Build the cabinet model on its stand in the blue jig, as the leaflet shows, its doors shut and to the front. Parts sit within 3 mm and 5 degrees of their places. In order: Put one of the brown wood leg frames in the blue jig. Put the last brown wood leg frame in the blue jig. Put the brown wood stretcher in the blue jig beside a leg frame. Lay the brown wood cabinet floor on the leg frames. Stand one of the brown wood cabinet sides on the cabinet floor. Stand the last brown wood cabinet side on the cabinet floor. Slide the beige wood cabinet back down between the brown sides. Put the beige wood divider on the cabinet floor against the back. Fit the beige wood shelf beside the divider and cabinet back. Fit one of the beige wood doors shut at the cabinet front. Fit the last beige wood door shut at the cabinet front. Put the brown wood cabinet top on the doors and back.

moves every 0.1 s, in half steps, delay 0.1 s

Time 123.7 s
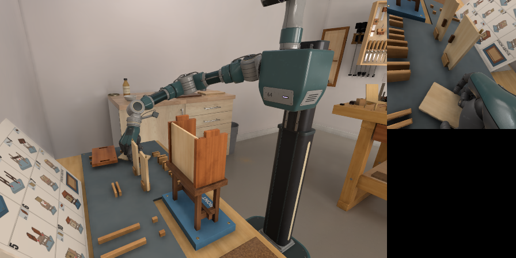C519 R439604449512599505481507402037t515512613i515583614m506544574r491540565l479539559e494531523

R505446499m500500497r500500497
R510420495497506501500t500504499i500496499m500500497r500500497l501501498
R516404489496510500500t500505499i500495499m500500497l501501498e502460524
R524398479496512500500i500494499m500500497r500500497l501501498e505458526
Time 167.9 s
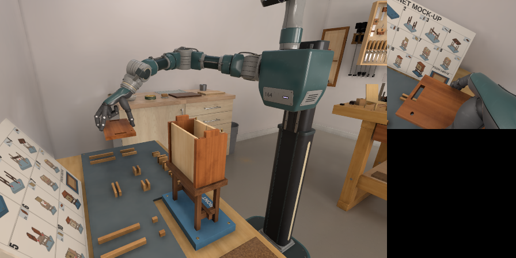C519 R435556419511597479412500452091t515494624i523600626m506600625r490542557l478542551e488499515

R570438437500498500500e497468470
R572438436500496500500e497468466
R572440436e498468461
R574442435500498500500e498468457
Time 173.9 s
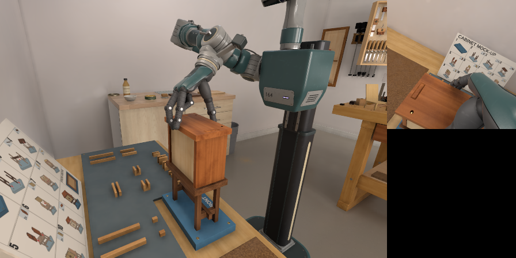C519 R503537369512597479415499448096t515492624i524603625m506602625r490543556l478542551e492477470

hold
Rt500497499i500501500m500502500r500499502l500499502
Ri500502500r500499503l500499503
Rr500498507l501498506
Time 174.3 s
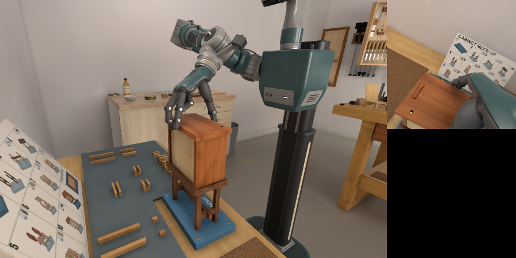C519 R503537369512597479415499448096t516489623i524604625m506605626r490542556l478542551e492477470

Rr500500505l500499504
Rr500499503
Rr500500502l500500502
Ri499501500r500500502
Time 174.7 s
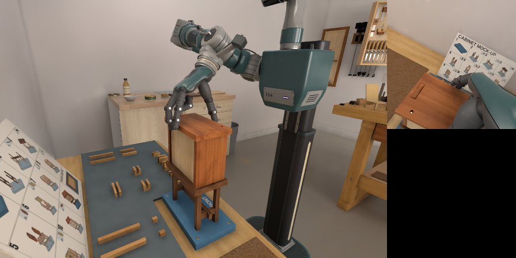C519 R503537369512597479415499448096t515487623i524605624m506606626r490541563l478540557e492477470

Rr500500502
Rr500500502l501500501
Rl501500501
hold
Rr500499501l500499501
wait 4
R503496499
R503480499
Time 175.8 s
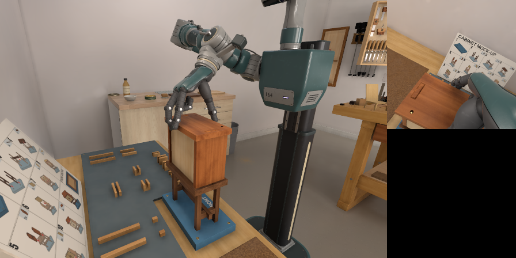C519 R503537369512597479415499448096t515487623i523606624m506606626r490540566l478539559e492477470

R504460500499500502500
R510444511497500505500e509470517
R514436523495500509500e510462530
R519438537493500512500
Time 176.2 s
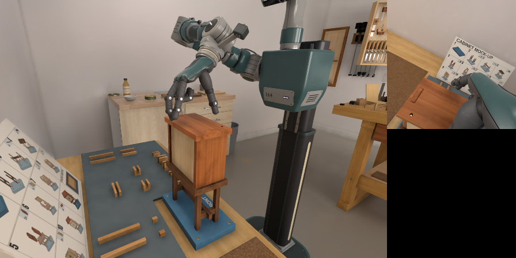C519 R503530370510597478415497448096t515487623i523606624m506606626r490540566l478539559e493473472

R523446547491500515500
R521458543491498515500
R516472531494498510500
R511486513497500505500
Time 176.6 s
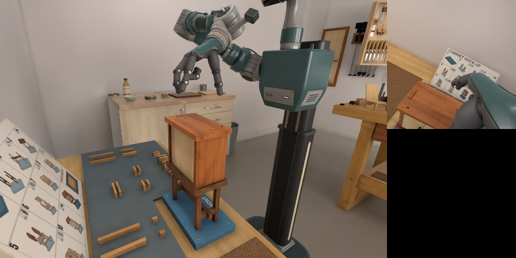C519 R507518379500596472416485448096t515487623i523606624m506606626r490540566l478539559e495467482

hold
hold
R503498499
hold
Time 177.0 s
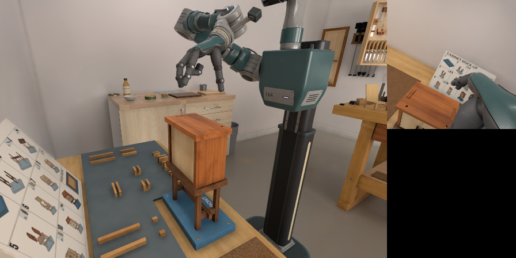C519 R508516381498595470416482448096t515487623i523606624m506606626r490540566l478539559e495466483

hold
hold
hold
hold
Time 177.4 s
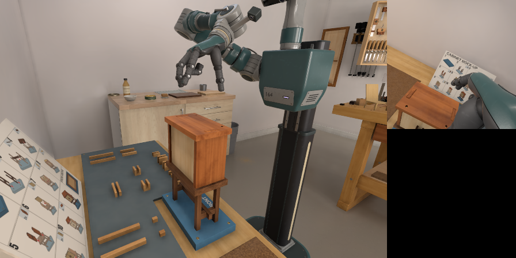C519 R508516381498595470416482448096t515487623i523606624m506606626r490540566l478539559e495466484

hold
hold
hold
hold
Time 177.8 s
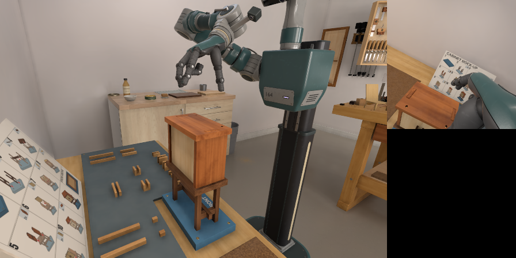C519 R507516381498595470416482448096t515487623i523606624m506606626r490540566l478539559e495466484

hold
hold
hold
hold
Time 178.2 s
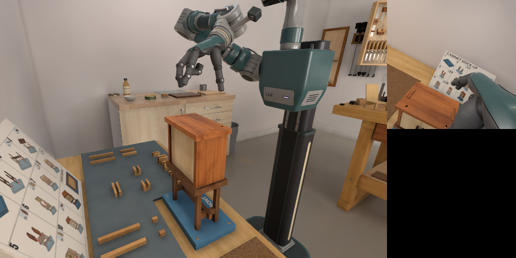C519 R507516381498595470416482448096t515487623i523606624m506606626r490540566l478539559e495466484

done
